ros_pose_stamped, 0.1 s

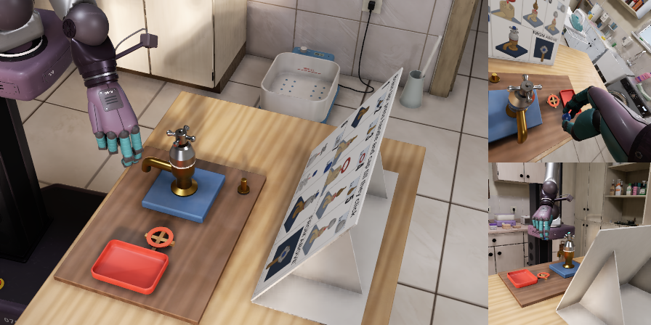R 458 -309 162, -1 0 -100, 65 -76 -1, 9, tips 14 35 124, 24 60 125, 6 58 125, -10 43 56, -22 42 51. Camera 860 -1102 946, -17 72 -68, 97 25 2
pose: {position: {x: 0.4583, y: -0.3093, z: 0.1617}, orientation: {x: -0.939, y: -0.344, z: 0.003, w: 0.002}}
gripper: {position: 0.0092}
thumb: {thumb_x: 0.0143, thumb_y: 0.0350, thumb_z: 0.1235}
index: {index_x: 0.0239, index_y: 0.0600, index_z: 0.1252}
middle: {middle_x: 0.0056, middle_y: 0.0584, middle_z: 0.1247}
ring: {ring_x: -0.0103, ring_y: 0.0429, ring_z: 0.0556}
little: {little_x: -0.0223, little_y: 0.0422, little_z: 0.0507}

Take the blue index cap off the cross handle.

pose: {position: {x: 0.4413, y: -0.3231, z: 0.0985}, orientation: {x: -0.939, y: -0.344, z: 0.003, w: 0.002}}
gripper: {position: 0.0000}
thumb: {thumb_x: 0.0157, thumb_y: 0.0460, thumb_z: 0.1196}
index: {index_x: 0.0220, index_y: 0.0520, index_z: 0.1222}
middle: {middle_x: 0.0055, middle_y: 0.0538, middle_z: 0.1230}
ring: {ring_x: -0.0104, ring_y: 0.0431, ring_z: 0.0552}
little: {little_x: -0.0219, little_y: 0.0423, little_z: 0.0509}
